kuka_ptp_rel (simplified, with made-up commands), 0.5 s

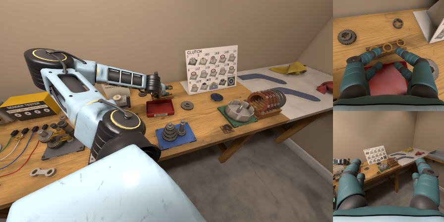R joints 17 58 58 119 -59 86 -92, 335 -338 1349, 67 74 -7, 73 -68 -9, 112, tips 19 -66 131, 19 66 131, -19 66 131, -19 -66 131. L joints 57 121 -78 131 -138 53 8, 356 577 974, 46 54 -71, 83 -54 13, 28, tips 19 22 131, 19 -22 131, -19 -22 131, -19 21 131. Torso joints 693. Base. Head 59 46. Camera 93 69 1395, 36 60 -72, 86 -51 0

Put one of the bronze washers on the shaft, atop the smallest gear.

L: PTP_REL {A1 -2.00, A2 -6.42, A3 6.73, A4 -13.41, A5 21.71, A6 1.96, A7 -18.16}
